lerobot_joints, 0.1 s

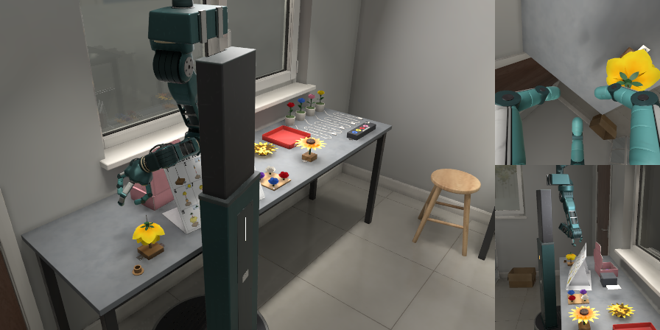R joints -97 -36 138 -63 -98 -72, 222 145 218, 38 32 -87, -91 28 -30, 59, tips 0 -38 144, 33 19 144, -33 19 144. Torso joints 790. Base. Camera -724 1050 996, 41 -79 -46, -89 -46 0
{"j1.pos": -97.3, "j2.pos": -36.1, "j3.pos": 137.7, "j4.pos": -63.0, "j5.pos": -97.9, "j6.pos": -72.1, "grip.pos": 40, "thumb_x.pos": 0.0, "thumb_y.pos": -37.9, "thumb_z.pos": 144.4, "index_x.pos": 32.8, "index_y.pos": 19.0, "index_z.pos": 144.3, "middle_x.pos": -33.1, "middle_y.pos": 19.1, "middle_z.pos": 144.3, "t1.pos": 790.1, "forward.pos": 0.0, "left.pos": 0.0, "turn_left.pos": 0.0}

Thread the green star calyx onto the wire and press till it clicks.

{"j1.pos": -94.6, "j2.pos": -37.1, "j3.pos": 134.4, "j4.pos": -68.4, "j5.pos": -93.1, "j6.pos": -62.2, "grip.pos": 40, "thumb_x.pos": 0.0, "thumb_y.pos": -38.1, "thumb_z.pos": 144.3, "index_x.pos": 33.1, "index_y.pos": 19.2, "index_z.pos": 144.4, "middle_x.pos": -33.0, "middle_y.pos": 19.2, "middle_z.pos": 144.0, "t1.pos": 790.1, "forward.pos": 0.0, "left.pos": 0.0, "turn_left.pos": 0.0}
